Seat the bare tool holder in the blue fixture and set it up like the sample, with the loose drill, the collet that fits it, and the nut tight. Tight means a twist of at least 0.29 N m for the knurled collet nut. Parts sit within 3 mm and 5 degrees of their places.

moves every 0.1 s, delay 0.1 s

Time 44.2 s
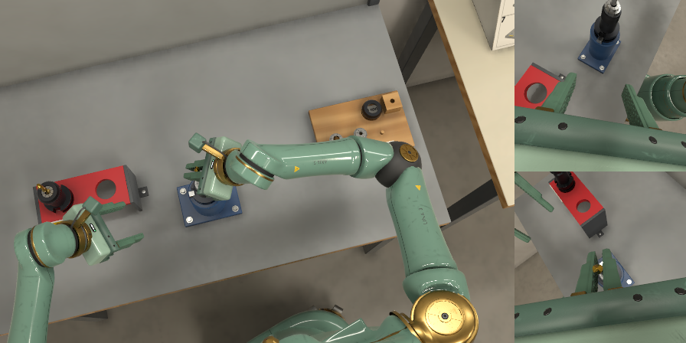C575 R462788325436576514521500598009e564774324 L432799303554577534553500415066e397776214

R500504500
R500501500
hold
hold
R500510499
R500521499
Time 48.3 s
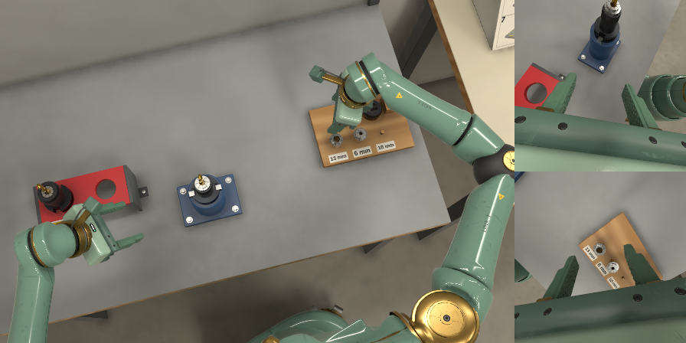C575 R542811365483599502517501599069e608762319 L432799303554577534553500415066e397776214

R541525524499499492500
R539526524499499492500
R534529521499500492500
R528532517500500494500
R517529510500500496500
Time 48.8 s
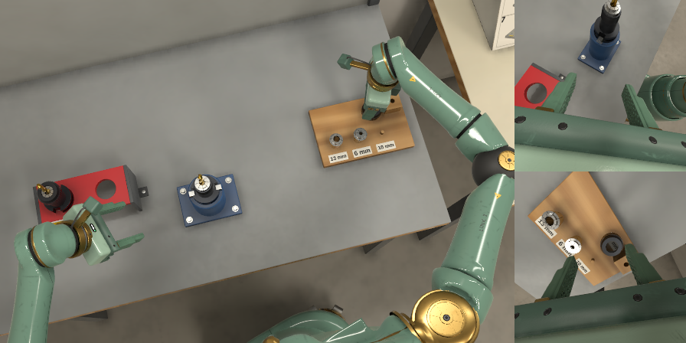C575 R561824377496600499516502599069e607764319 L432799303554577534553500415066e397776214

R507523504
R501513501
hold
hold
hold
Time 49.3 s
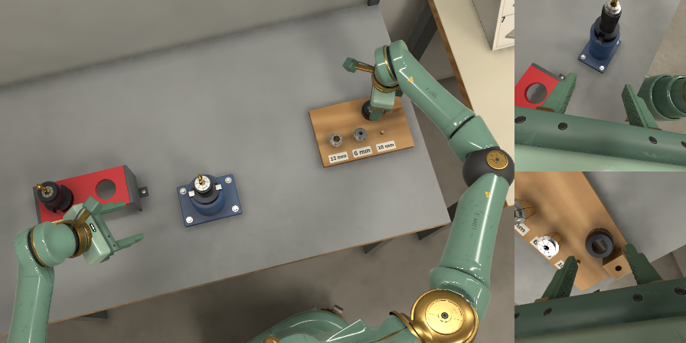C575 R566834380499600498516502599069e604768320 L432799303554577534553500415066e397776214

R500509499501500500500
R500519498502499500500
R500523498
R500520499501500500500
R500517500
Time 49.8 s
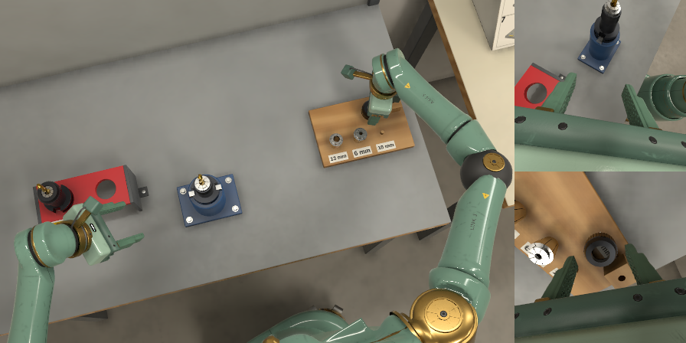C575 R566843379500600500515500599069e603772319 L432799303554577534553500415066e397776214

R500514499
R500507499
hold
hold
R500500500500500500460
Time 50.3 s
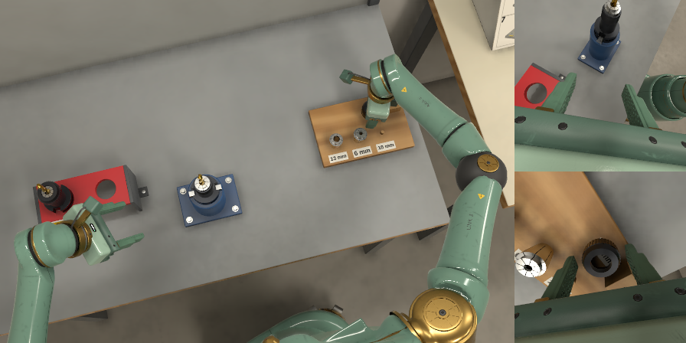C575 R566847379500600500516500599069e603773319 L432799303554577534553500415066e397776214

R500500500500500500460
R500500499500500500460
R500500499500500500490
R500500500500500500490
R500500500500500500490
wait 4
R500487500
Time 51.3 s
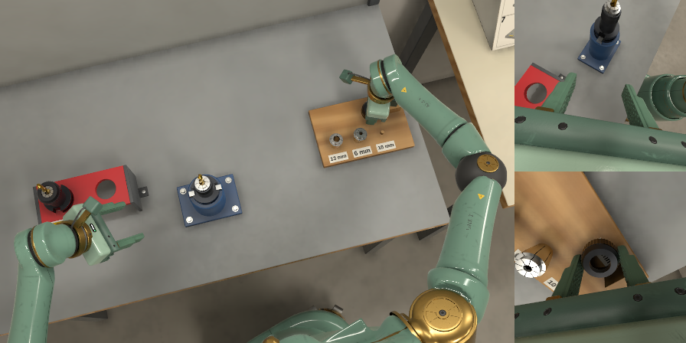C575 R566847379500600501516499599049e603773319 L432799302554577534553500415066e397776214

R500472499
R498459498
R494451496e507482501
R484452490e504485501
R473458484499499500500
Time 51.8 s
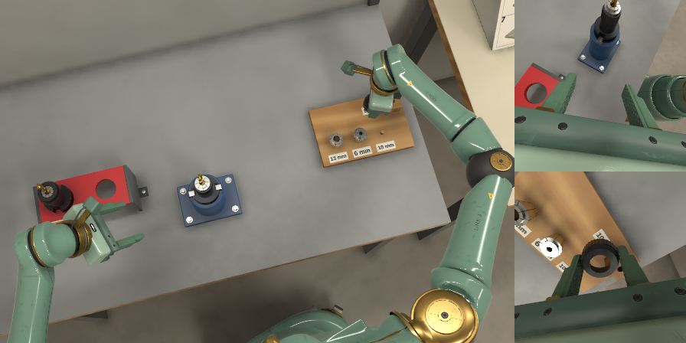C575 R564829378500600501516499599049e607765319 L432799303554577534553500415066e397776214

R465465480
R460470478
R459472477500499500500
R459472477
R458474476499499501500
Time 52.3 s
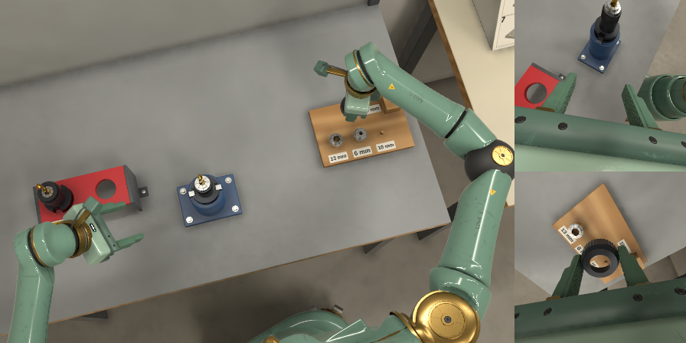C575 R544811367500600501514499599049e600760322 L432799303554577534553500415066e397776214

R457476476
R457478476500498500500
R457479476
R456481475
R455483475500499501500
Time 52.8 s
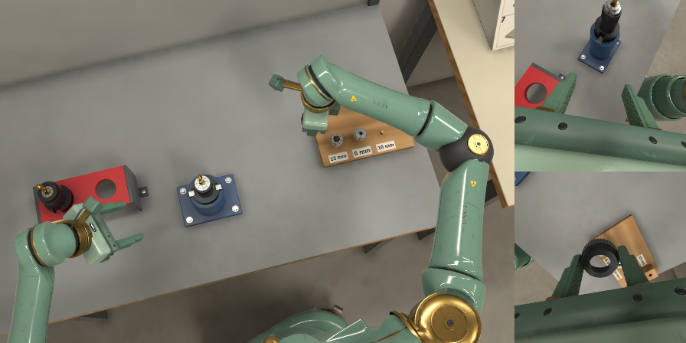C575 R521799354500600501512499599049e585755327 L432799303554577534553500415066e397776214

R455485474
R455487474500499500500
R455488474500498500500e459497500
R455489474
R454490474500499501500
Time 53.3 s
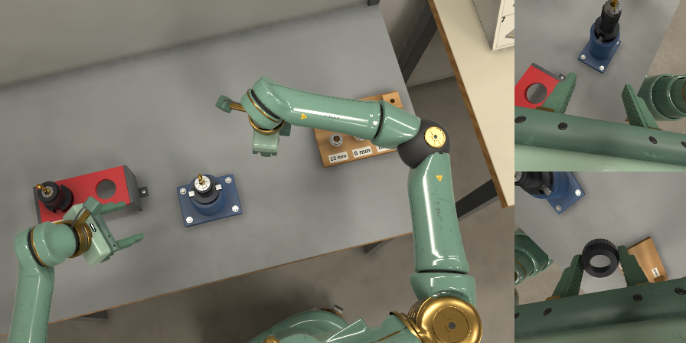C575 R496792340500600500509500600049e564752327 L432799303554577534553500415066e397776214

R454491474500499501500
R455492475
R458493477500499501500
R467495481
R477496487501499501500
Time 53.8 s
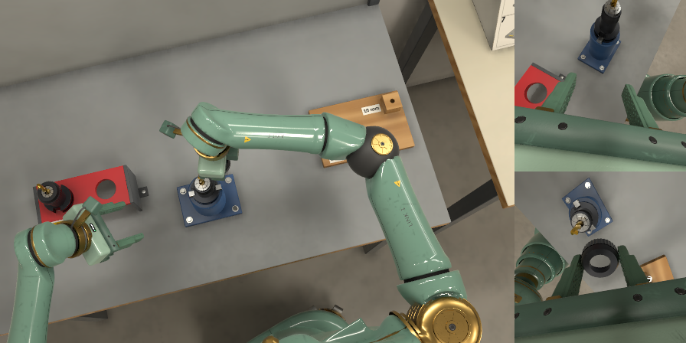C575 R472788327500600500508501600049e542748322 L432799303554577534553500415066e397776214

R488498493
hold
hold
hold
hold
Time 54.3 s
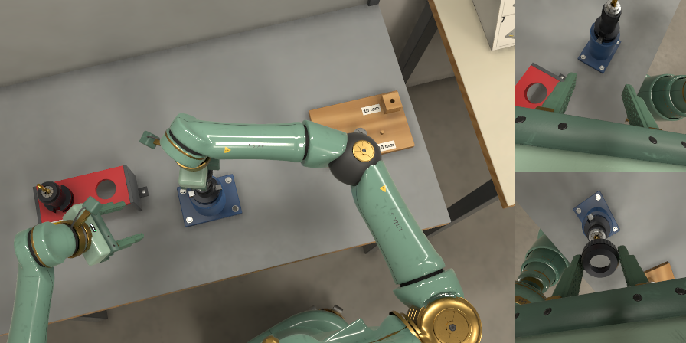C575 R468788325499600500507500600049e539748320 L432799303554577534553500415066e397776214

R500502498500496500500
R499506497500491499500
R498510497499487499500e497508498
R499513497499485500500
R500516498500484500500
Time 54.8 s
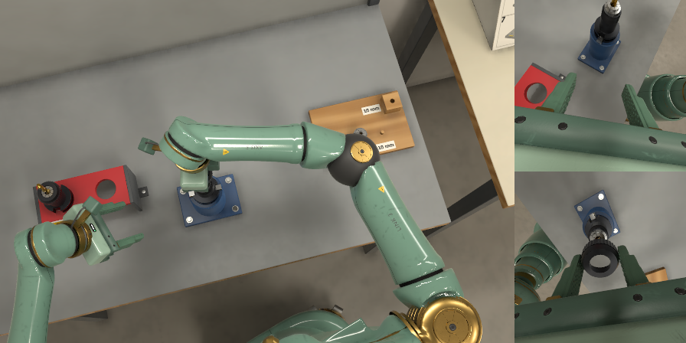C575 R467791324500600499492501600049e539751320 L432799303554577534553500415066e397776214

R501517499500483500500
R500516500500483500500
R500515500500485500500
R501512499500488500500
R501508499500489500500
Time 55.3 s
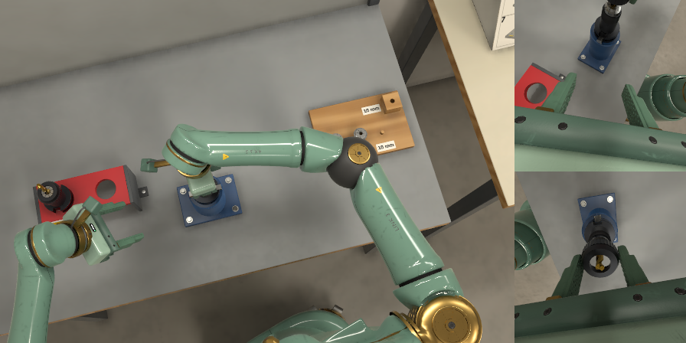C575 R467800324500600499465500594049e539754320 L432799303554577534553500415066e397776214

R501504500500477500500
R500502500500463500500
R500501500500456500500
R501500500500454500500e501496501
R501501500500454500500
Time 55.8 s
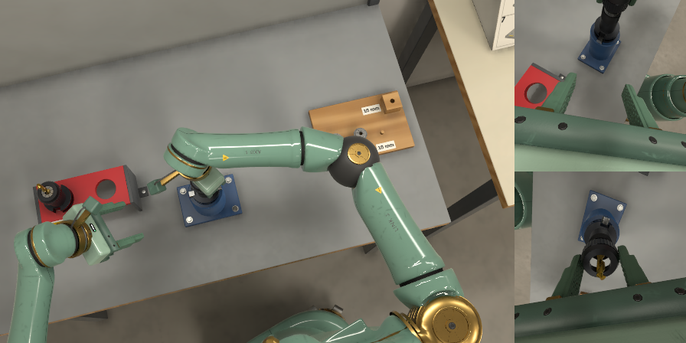C575 R467803324500600500423500564049e539753320 L432799303554577534553500415066e397776214

R501501499500455500500
R500500499500455500500
R500501499500455500500
R500501500500455500500
R501501500500458499500
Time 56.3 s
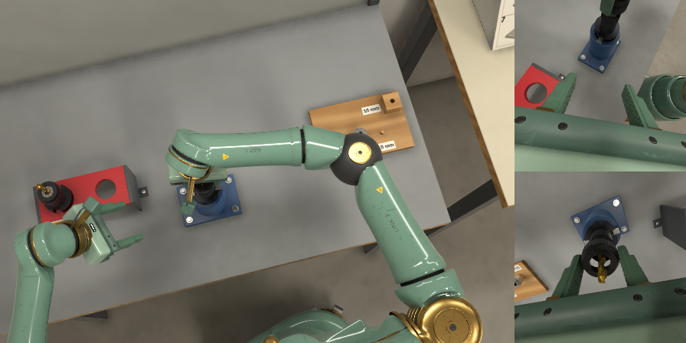C575 R467804324499600500403499475049e540749321 L432799303554577534553500415066e397776214

R501500500500474499500
R500499499500490500500
hold
hold
R500503499
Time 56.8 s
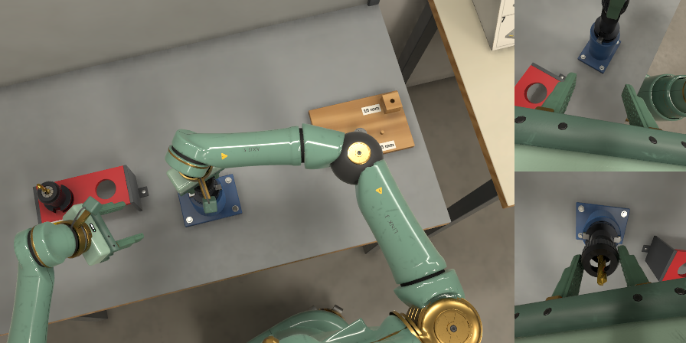C575 R467805324499600500417499445049e540748321 L432799303554577534553500415066e397776214

R499508499500500501500e501510501
R499510499
R500509500500504500500
R501505500500522500500
R501503500500542500500
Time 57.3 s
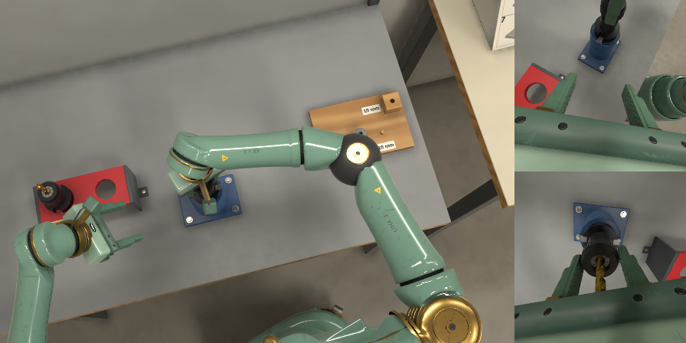C575 R466808324498600500413498450049e540751321 L432799302554577534553500415066e397776214

R501503500500552500500
R501504500500553500500e499513499
R502504500500554500500
R502503500500554500500
R502504499499554500500 L501500500
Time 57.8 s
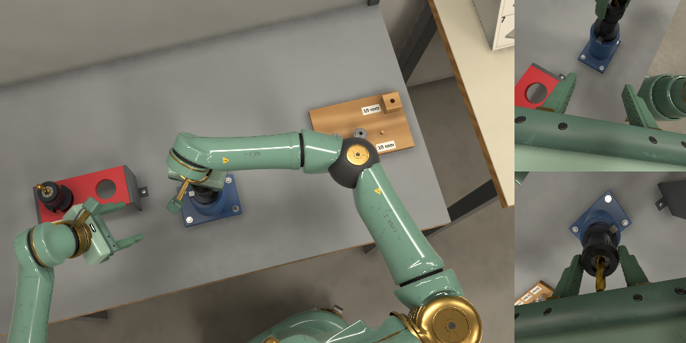C575 R467808324499600500409499542049e540756320 L432799302554577534553500415066e397776214

R502504499499554501500
R502504499500554501500e501514500
R502504499500554500500e500516499
R502504499500554500500e500512499
R502504499500554500500e501507499
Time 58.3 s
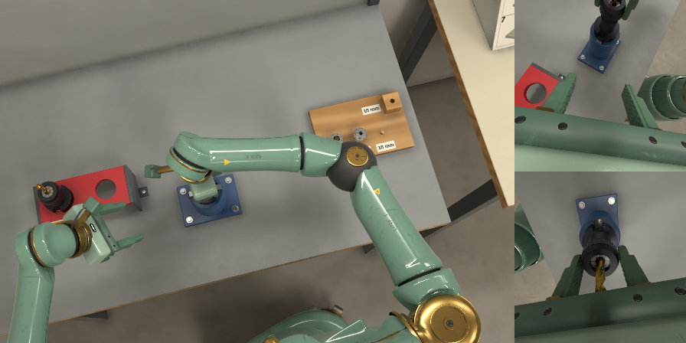C575 R467808324499600500486500599049e539761320 L432799302554577534553500415066e397776214

R502504498500554500500e501502500
R502504498500554500500e501504500
R502503498499554500500e501504500
R502503498499554500500e501503500
R502503498499554500500
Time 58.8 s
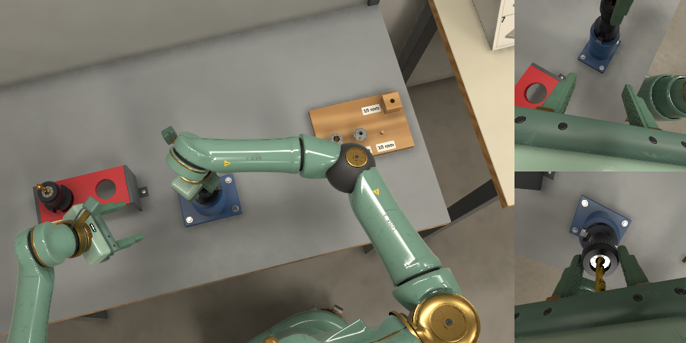C575 R467808323499600500576501565049e539762320 L432799303554577534553500415066e397776214

R502503498499554501500e501503500
R501503498499553501500e502499501
R501503498499553500500
R501503498499554500500e500502500
R501502498499554501500
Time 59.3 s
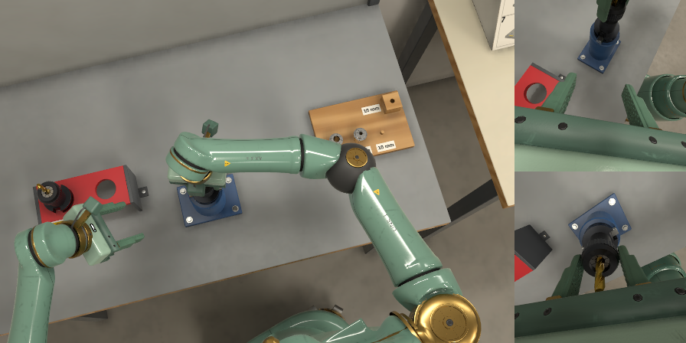C575 R467808323499600500596501472049e539762320 L432799303554577534553500415066e397776214

R501502498500554501500e501502500
R501502498499554501500e501500501
R500502498499554500500
R500502498500554500500e500501500
R500502498500553501500
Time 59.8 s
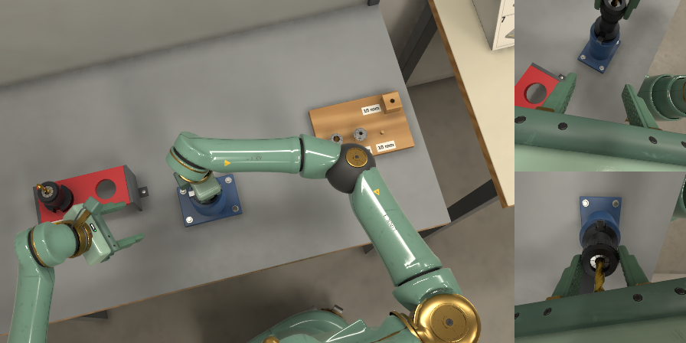C575 R466808323499600499528500404049e539762320 L432799303554577534553500415066e397776214

R501501499500549501500
R500501499500532500500
R500501498500512500500
hold
hold
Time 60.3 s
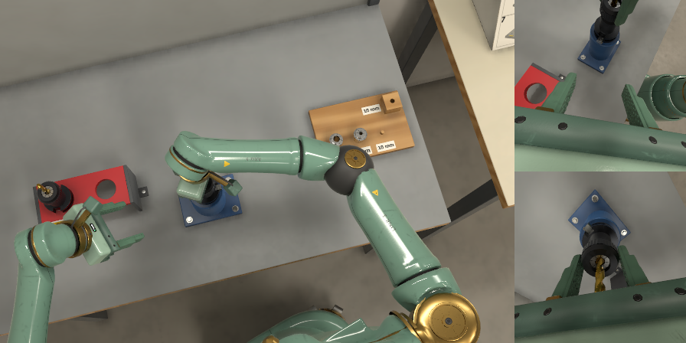C575 R466808324499600499471499404049e539764319 L432799303554577534553500415066e397776214

R500499499
hold
hold
hold
R500499499500500500500
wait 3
R500499499500500500512
hold
hold
R501501500500486500500
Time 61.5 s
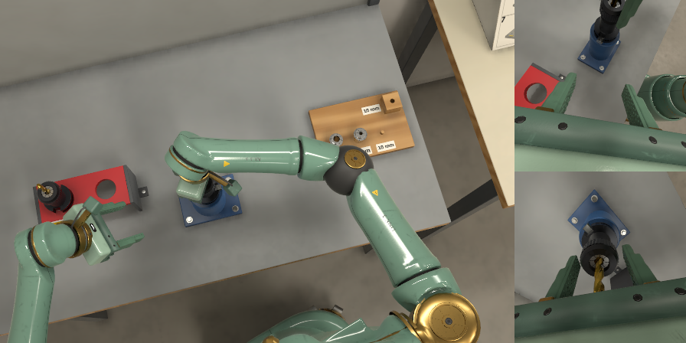C575 R466808323499600499471499404061e539764319 L432799302554577534553500415066e397776214

R501502499500465500500
R501501499501451500500
R501500499501447500500
R501499500500447500500
R501499500500446500500
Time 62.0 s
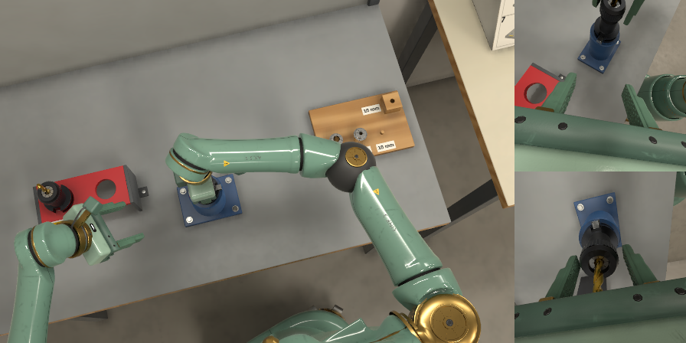C575 R466809323499600500535500406061e539760320 L432799303554577534553500415066e397776214

R501499500500446500500
R501499500500447500500
R500499500500447500500
R500499500501446500500
R501499499501446500500
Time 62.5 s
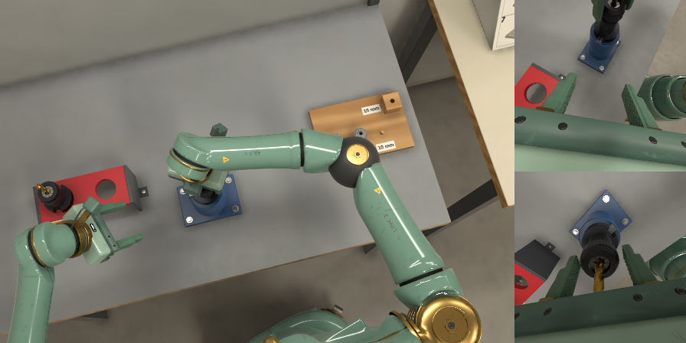C575 R466809323499600499599501490061e540753321 L432799303554577534553500415066e397776214

R501499500500447500500e500494500
R501499500500447499500
R500499500500447500500
R500499500500447500500
R501499500500447500500
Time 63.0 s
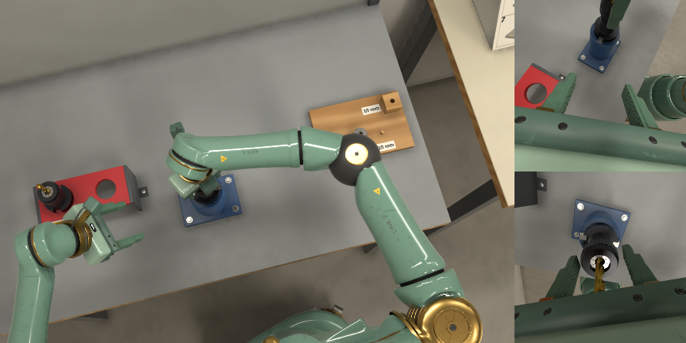C575 R467809323499600499569501572061e539749320 L432799303554577534553500415066e397776214

R501499500501446500500
R501499500501446500500
R500499499500446500500
R500499499500446500500
R500499500500447500500
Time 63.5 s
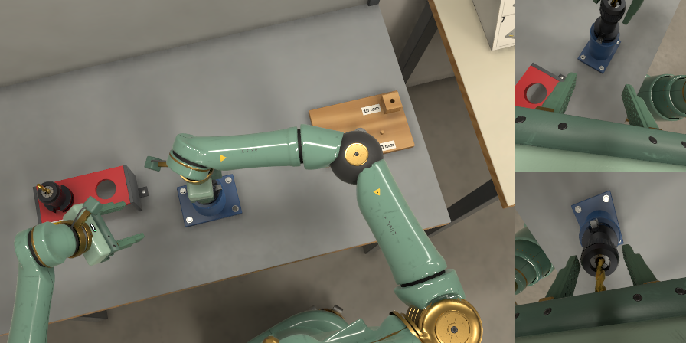C575 R467809323499600500466500594061e539744320 L432799303554577534553500415066e397776214

R501499500500447500500e500497500
R501499499500447499500
R501499500500446499500
R500499500500460500500
R500499499500482500500
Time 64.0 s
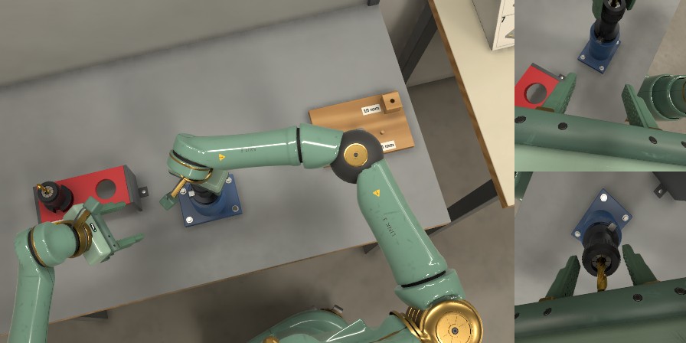C575 R467808323499600500403499524061e539742320 L432799303554577534553500415066e397776214

hold
hold
R500500500500501500481
hold
hold
